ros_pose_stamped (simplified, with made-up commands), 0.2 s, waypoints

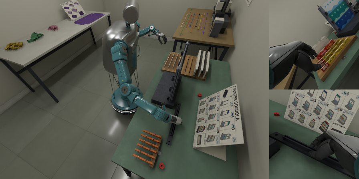R 580 -519 748, 8 41 -91, 98 -18 0, 12, tips 15 34 124, 24 58 125, 7 63 125. L 393 397 881, 43 -25 -87, -75 43 -50, 30, tips 15 -25 125, 23 -70 125, 6 -70 125. Base. Camera 440 -1015 1600, -20 64 -74, 97 25 -5
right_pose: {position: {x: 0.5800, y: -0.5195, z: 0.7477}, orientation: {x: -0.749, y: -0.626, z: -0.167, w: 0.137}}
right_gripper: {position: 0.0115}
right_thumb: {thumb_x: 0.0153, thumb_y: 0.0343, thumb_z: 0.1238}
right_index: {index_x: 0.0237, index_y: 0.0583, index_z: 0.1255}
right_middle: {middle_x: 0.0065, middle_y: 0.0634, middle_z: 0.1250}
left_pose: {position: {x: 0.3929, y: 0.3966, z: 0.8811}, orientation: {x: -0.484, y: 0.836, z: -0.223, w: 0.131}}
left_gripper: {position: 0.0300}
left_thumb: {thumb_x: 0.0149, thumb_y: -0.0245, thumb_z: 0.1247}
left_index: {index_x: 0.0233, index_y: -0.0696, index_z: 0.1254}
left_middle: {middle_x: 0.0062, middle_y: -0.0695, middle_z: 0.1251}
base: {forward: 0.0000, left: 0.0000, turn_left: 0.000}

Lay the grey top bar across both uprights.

right_pose: {position: {x: 0.5800, y: -0.5194, z: 0.7512}, orientation: {x: -0.749, y: -0.627, z: -0.167, w: 0.137}}
right_gripper: {position: 0.0000}
right_thumb: {thumb_x: 0.0170, thumb_y: 0.0502, thumb_z: 0.1183}
right_index: {index_x: 0.0225, index_y: 0.0492, index_z: 0.1225}
right_middle: {middle_x: 0.0054, middle_y: 0.0553, middle_z: 0.1218}
left_gripper: {position: 0.0306}
left_thumb: {thumb_x: 0.0148, thumb_y: -0.0237, thumb_z: 0.1246}
left_index: {index_x: 0.0233, index_y: -0.0698, index_z: 0.1254}
left_middle: {middle_x: 0.0062, middle_y: -0.0697, middle_z: 0.1251}
base: {forward: 0.0001, left: 0.0002, turn_left: 0.000}
